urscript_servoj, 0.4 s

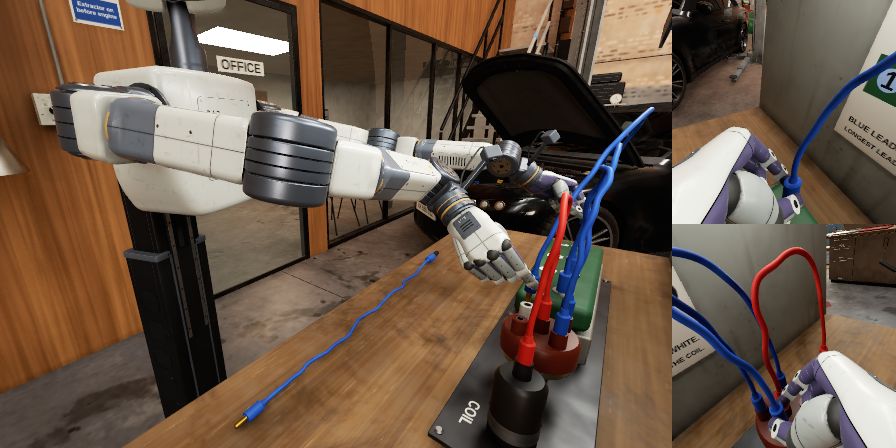R joints 82 7 -99 73 33 -99 170, 701 -61 972, 71 5 -71, 8 -100 0, 3, tips 15 35 124, 16 60 125, 7 45 62, -10 43 55, -22 42 50. L joints 74 25 -70 38 46 -35 89, 873 295 987, 54 -46 -71, -65 -76 0, 3, tips 19 -32 124, 16 -55 125, 7 -45 62, -10 -43 56, -22 -42 51. Torso joints 716. Base. Camera 582 -568 1202, -34 89 -30, 94 35 -3
servoj([1.4318, 0.1278, -1.7312, 1.2822, 0.5787, -1.7296, 2.9683]) # right
rq_move(247) # right
set_thumb([0.015, 0.035, 0.124]) # right
set_index([0.016, 0.060, 0.125]) # right
set_middle([0.007, 0.045, 0.062]) # right
set_ring([-0.010, 0.043, 0.055]) # right
set_little([-0.022, 0.042, 0.050]) # right
servoj([1.2973, 0.4444, -1.2210, 0.6695, 0.8052, -0.6092, 1.5611]) # left
rq_move(248) # left
set_thumb([0.019, -0.032, 0.124]) # left
set_index([0.016, -0.055, 0.125]) # left
set_middle([0.007, -0.045, 0.062]) # left
set_ring([-0.010, -0.043, 0.056]) # left
set_little([-0.022, -0.042, 0.051]) # left
set_torso([0.716])
set_base([0.000, 0.000, 0.0000])

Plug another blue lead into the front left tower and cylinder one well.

servoj([1.4237, 0.1306, -1.7400, 1.2908, 0.5516, -1.7239, 2.9983]) # right
rq_move(255) # right
set_thumb([0.017, 0.047, 0.120]) # right
set_index([0.018, 0.048, 0.121]) # right
servoj([1.2954, 0.4441, -1.2274, 0.6701, 0.7812, -0.6031, 1.5726]) # left
rq_move(255) # left
set_thumb([0.020, -0.059, 0.112]) # left
set_index([0.022, -0.029, 0.112]) # left
set_ring([-0.010, -0.044, 0.055]) # left
set_little([-0.021, -0.042, 0.051]) # left
